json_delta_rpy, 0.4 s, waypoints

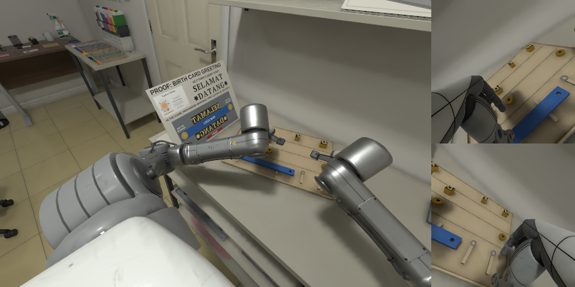R 627 110 870, 0 0 -100, 96 28 0, 21, tips 14 24 134, 17 77 135, 7 47 80, -11 43 71. L 564 329 870, 0 0 -100, -96 -28 0, 21, tips 14 -25 134, 17 -77 136, 7 -47 80, -11 -43 71. Base. Head 50 43. Camera 108 67 1373, 47 56 -69, 77 -64 0

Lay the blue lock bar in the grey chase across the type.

{"right": {"position": {"x": 0.3, "y": -0.8, "z": -0.1}, "rotation": {"roll": 0.1, "pitch": 0.0, "yaw": 0.0}, "thumb": {"thumb_x": -0.1, "thumb_y": -0.2, "thumb_z": 0.3}, "index": {"index_x": -0.2, "index_y": 0.9, "index_z": -0.3}, "middle": {"middle_x": 0.3, "middle_y": 0.4, "middle_z": 0.1}, "ring": {"ring_x": 0.2, "ring_y": -0.1, "ring_z": 0.6}}, "left": {"position": {"x": 0.7, "y": -0.4, "z": 0.1}, "rotation": {"roll": -0.1, "pitch": 0.1, "yaw": 0.5}, "thumb": {"thumb_x": 0.2, "thumb_y": -0.6, "thumb_z": 0.0}, "index": {"index_x": -0.1, "index_y": 0.5, "index_z": 0.0}, "middle": {"middle_x": -0.1, "middle_y": -0.2, "middle_z": 0.3}, "ring": {"ring_x": 0.0, "ring_y": 0.0, "ring_z": -1.2}}, "base": {"forward": 1.3, "left": 11.1, "turn_left": 7.8}}
